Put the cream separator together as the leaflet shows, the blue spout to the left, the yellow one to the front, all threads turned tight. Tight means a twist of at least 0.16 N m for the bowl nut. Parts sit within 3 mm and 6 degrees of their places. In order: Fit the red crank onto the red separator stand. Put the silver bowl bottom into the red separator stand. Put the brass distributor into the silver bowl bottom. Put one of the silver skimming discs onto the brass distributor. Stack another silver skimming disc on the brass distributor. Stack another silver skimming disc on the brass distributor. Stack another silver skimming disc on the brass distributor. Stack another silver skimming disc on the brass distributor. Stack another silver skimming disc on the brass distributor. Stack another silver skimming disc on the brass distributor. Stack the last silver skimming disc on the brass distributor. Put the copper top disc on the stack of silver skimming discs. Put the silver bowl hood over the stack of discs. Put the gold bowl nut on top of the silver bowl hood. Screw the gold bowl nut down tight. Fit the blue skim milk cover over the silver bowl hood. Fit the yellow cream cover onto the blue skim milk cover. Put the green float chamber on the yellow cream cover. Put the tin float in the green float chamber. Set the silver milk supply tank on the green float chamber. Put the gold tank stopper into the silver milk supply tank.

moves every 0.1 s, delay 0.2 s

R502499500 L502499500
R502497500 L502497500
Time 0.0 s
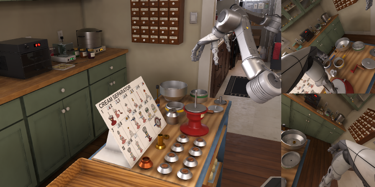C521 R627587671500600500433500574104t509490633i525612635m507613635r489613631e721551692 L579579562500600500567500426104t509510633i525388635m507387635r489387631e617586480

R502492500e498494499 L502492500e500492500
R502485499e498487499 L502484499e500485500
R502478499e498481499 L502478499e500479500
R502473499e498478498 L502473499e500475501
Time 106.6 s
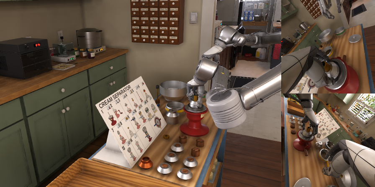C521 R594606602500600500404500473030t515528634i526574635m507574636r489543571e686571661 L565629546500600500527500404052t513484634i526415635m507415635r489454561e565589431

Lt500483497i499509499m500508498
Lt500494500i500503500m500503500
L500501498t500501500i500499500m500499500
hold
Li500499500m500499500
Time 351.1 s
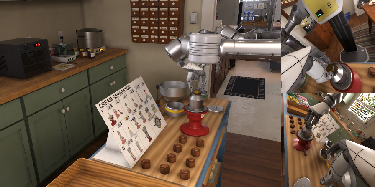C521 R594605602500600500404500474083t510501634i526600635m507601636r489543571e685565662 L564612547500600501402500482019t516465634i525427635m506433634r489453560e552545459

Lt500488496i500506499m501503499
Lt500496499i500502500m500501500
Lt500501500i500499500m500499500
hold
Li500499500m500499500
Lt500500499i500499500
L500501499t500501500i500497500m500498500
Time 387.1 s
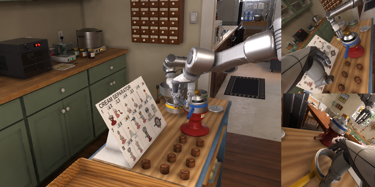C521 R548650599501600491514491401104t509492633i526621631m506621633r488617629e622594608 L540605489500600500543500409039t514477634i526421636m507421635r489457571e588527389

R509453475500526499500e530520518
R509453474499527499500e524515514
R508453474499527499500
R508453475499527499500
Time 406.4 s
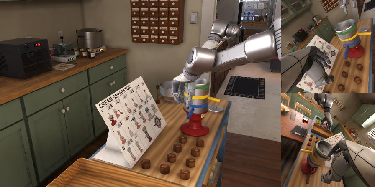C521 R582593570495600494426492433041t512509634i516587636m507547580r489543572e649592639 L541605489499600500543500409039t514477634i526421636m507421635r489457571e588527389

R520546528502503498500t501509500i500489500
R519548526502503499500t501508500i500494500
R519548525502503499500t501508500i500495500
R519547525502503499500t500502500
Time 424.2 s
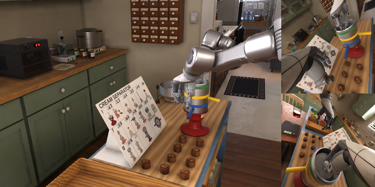C521 R565604546500600500418500443004t516536635i517566636m507547572r489544564e631594621 L541605489500600500543500409039t514477634i526421636m507421635r489457571e588527389

Ri500502500m500498504r500499505
Rt500499500m500499503r500500504
Rm500500502
Rm500501502
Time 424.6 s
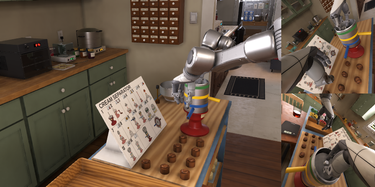C521 R565604546500600500418500443012t515531634i516573636m507545575r489543569e631594621 L541605489500600500543500409039t514477634i526421636m507421635r489457571e588527389

hold
Rm500501502
hold
Rm500501502
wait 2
R501494499
R501487499
R500483498
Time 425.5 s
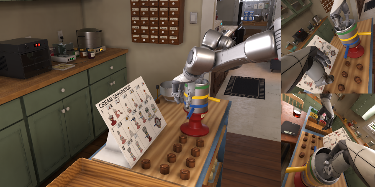C521 R565604546500600500418500443013t515530634i516572636m507547580r489543571e631594621 L541605489500600500543500409039t514477634i526421636m507421635r489457571e588527389

R500485498
R501491498
hold
hold
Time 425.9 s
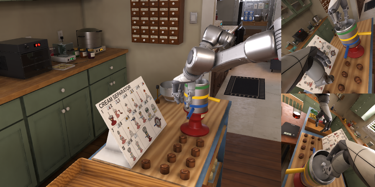C521 R565598546500600500418500443013t515530634i516572636m507547580r489543571e629591621 L541605489500600500543500409039t514477634i526421636m507421635r489457571e588527389

hold
Rt500499500i500502500m499500501
Rt498490502i500512502m499501511
Rt496476502i501525502m498515537
Rt495469500i504530500m498539550
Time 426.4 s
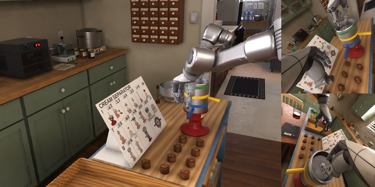C521 R565597546500600500418500443014t515530634i517573636m507547581r489543571e628590621 L541605489500600500543500409039t514477634i526421636m507421635r489457571e588527389

R500500498t495470497i508528497m500561541
Rt497480497m501545520
Rt497481496i506515497m502527502
Rt497478495i505518496m501513500
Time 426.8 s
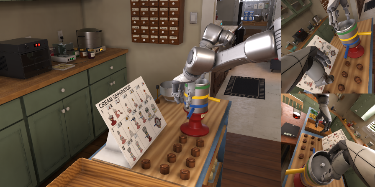C521 R565597546500600500418500443073t511506636i521597638m505593635r489543571e628590621 L541605489500600500543500409039t514477634i526421636m507421635r489457571e588527389

Rt497475493i505521495
R501500499t497480495i503517496m500497500
R500492507t498489497i502509497m500489500
R498484518t500501499i500499498m500488500e509493515
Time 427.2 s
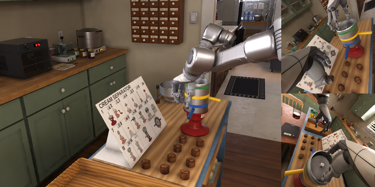C521 R565597546500600500418500443082t511506636i525596638m506613635r489543571e628590621 L541605489500600500543500409039t514477634i526421636m507421635r489457571e588527389

R496487534500501500500t502513501i499488500m500490500
R495495546500502500500t502512500i499488500m500491500
R494502552500503500500t502510500i500489500m500490500
R494507553t502510500i500489500m500489500
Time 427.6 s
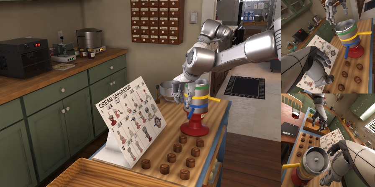C521 R563592557500600500418499443082t510501634i526599635m506598635r489543571e630587625 L541605489500600500543500409039t514477634i526421636m507421635r489457571e588527389

R495511551501502500500t502510500i500489500m500489500
R495515550501502500500t502510500i500489500m500489500
R494519548500503500500t502510500i500490500m500494500
R495523547t502510500i500495500m500495500
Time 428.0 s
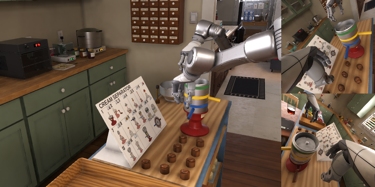C521 R560595579500600500416500446056t512513634i525585635m506585635r489543571e640587635 L541605489499600500543500409039t514477634i526421636m507421635r489457571e588527389

R495525546501502500500t500499500i501500500m500499500
R495525546501503500500t500502500i500498500m500496500r500500499
R495526546t500499500i500499500m500499500r500500501
R495526546501502500500t501505500i500498500m500498500
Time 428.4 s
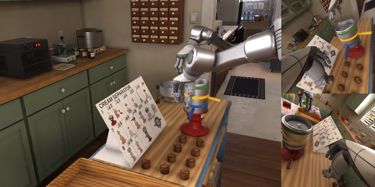C521 R557604600500600500414500448042t514521634i526579635m506579635r489543571e650589641 L541605489499600500543500409039t514477634i526421636m507421635r489457571e588527389

R495526546501503500500i500499500m500498500r500501500
R496526546t500501500m501499500r500500499
R496526545501502501500t500501500r500500499
R495526545501502501500r500499500
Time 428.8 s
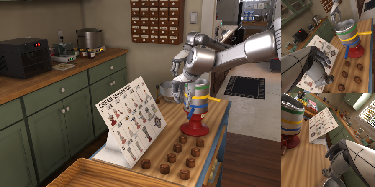C521 R554615620501600500413501452036t514524634i526577635m506576635r489544571e656590644 L541605489499600500543500410039t514477634i526421636m507421635r489457571e588527389

R495525546501503501500r500500501
R495525546
R495524544501502500500
R496522541501502500500
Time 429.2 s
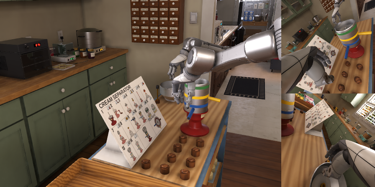C521 R552626640500600500411500454036t514524634i526576635m507576635r489543571e658591645 L541605489499600500543500410039t514477634i526421636m507421635r489457571e588527389

R497518533501502500500
R498514523501502501500
R498507511
hold
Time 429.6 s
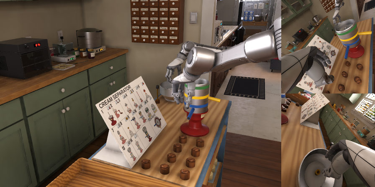C521 R550635656501600499410500456036t514524634i526576635m507576635r489544572e654589644 L541605489499600499543500410039t514477634i526421636m507421635r489457571e588527389

hold
hold
hold
hold
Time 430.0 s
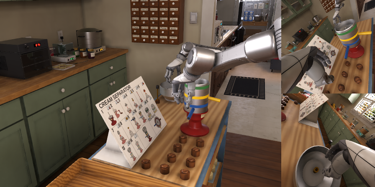C521 R549636658500600500410500457036t514524634i526576635m507576635r489544572e653589643 L541605489499600500543500409039t514477634i526421636m507421635r489457571e588527389

R501499498
hold
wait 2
R502510499
R502521499500501499500
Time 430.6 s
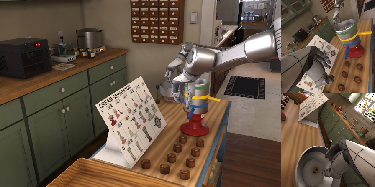C521 R549636658500600500410500457036t514524634i526576635m507576635r489544572e653589643 L541605489499600500543500409039t514477634i526421636m507421635r489457571e588527389

R501533498
R500539498500500500500
R501539498
R502533498
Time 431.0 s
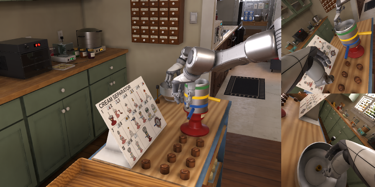C521 R549646658501600500410501457036t514524634i526576635m507576635r489544572e652592641 L541605489499600500543500410039t514477634i526421636m507421635r489457571e588527389

R502522498
R502514497
R501509498
R501507498
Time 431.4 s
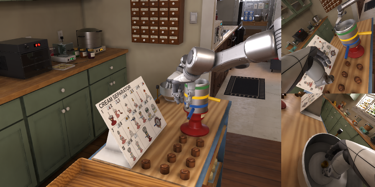C521 R549658658501600499410500457036t514524634i526576635m507576635r489544572e650597637 L541605489499600500543500409039t514477634i526421636m507421635r489457571e588527389

R501503498
R501501498
hold
hold
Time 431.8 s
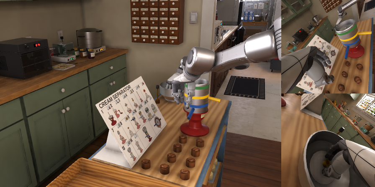C521 R550661658500600500410500457036t514524634i526576635m507576635r489544572e650598636 L541605489500600500543500410039t514477634i526421636m507421635r489457571e588527389

Rt500501500i500499500m500498500
R501499497t501505500i500495500m500495500
Rt501508500i500492500m500491500
Rt502510500i500490500m500490500
Rt502510500m500495500
Rt500498500i500495500m500495500
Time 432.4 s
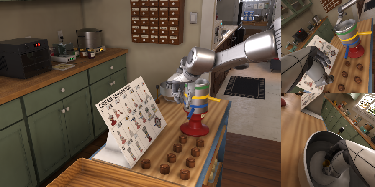C521 R549661658500600500410500457024t515530634i526571635m507570635r489544572e650598636 L541605489499600500543500409039t514477634i526421636m507421635r489457571e588527389

Rt500506498i499497499m499496498
Rt502521492i498490496m499489495r500500497
Rt504536485i497484494m499484492
Rt505539482i497482493m499482491r500500497
R501499498t505538482r500500497
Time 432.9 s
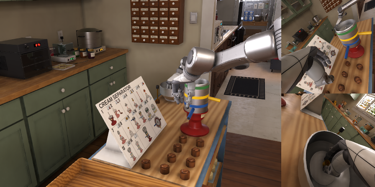C521 R549661658501600500410500457016t516533634i525565635m507565635r489544570e650598636 L540605489500600500543500409039t514477634i526421636m507421635r489457571e588527389

R501497497t504538482i497481492m498482491r500500497
R501486495t504537483r500500497
R501473492t504537483r500500497
R503464479t504537483r500501497
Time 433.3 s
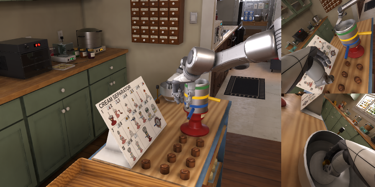C521 R549661658501600500410500457014t516535633i526565635m506564635r489544566e650598636 L541605489500600500543500409039t514477634i526421636m507421635r489457571e588527389

R506460465t503535483m500481490r500501497
R506459456t503534484r500501497
R505460454t503533484r500501498
R505462454t502532485r500501498
